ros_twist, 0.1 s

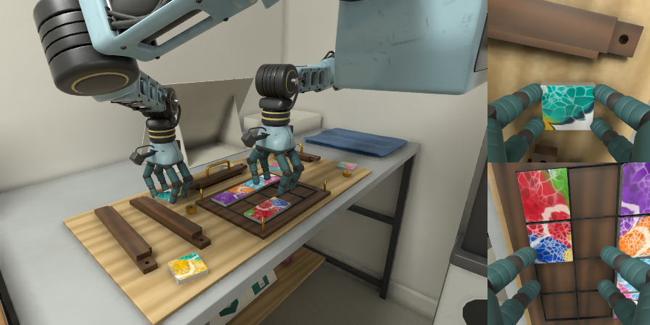R 291 11 68, 0 0 -100, 100 -7 0, 58, tips 19 -37 131, 19 37 131, -19 37 131, -19 -37 131. L 506 153 23, 0 0 -100, 98 21 0, 44, tips 19 30 130, 19 -31 131, -19 -31 131, -19 30 131. Base. Camera -76 490 332, 65 -68 -34, -72 -69 -1

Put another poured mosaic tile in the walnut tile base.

right_twist: {linear: {x: 0.209, y: -0.177, z: 0.003}, angular: {x: -0.02, y: 0.03, z: -1.11}}
right_gripper: {position: 0.058}
right_thumb: {thumb_x: 0.000, thumb_y: 0.000, thumb_z: 0.000}
right_index: {index_x: 0.000, index_y: 0.000, index_z: 0.000}
right_middle: {middle_x: 0.000, middle_y: 0.000, middle_z: 0.000}
right_ring: {ring_x: 0.000, ring_y: 0.000, ring_z: 0.000}
left_twist: {linear: {x: -0.038, y: -0.043, z: 0.123}, angular: {x: 0.00, y: 0.02, z: -0.22}}
left_gripper: {position: 0.030}
left_thumb: {thumb_x: 0.000, thumb_y: 0.000, thumb_z: 0.000}
left_index: {index_x: 0.000, index_y: 0.000, index_z: 0.000}
left_middle: {middle_x: 0.000, middle_y: 0.000, middle_z: 0.000}
left_ring: {ring_x: 0.000, ring_y: 0.000, ring_z: 0.000}
cmd_vel: {linear: {x: 0.000, y: 0.000}, angular: {z: 0.00}}
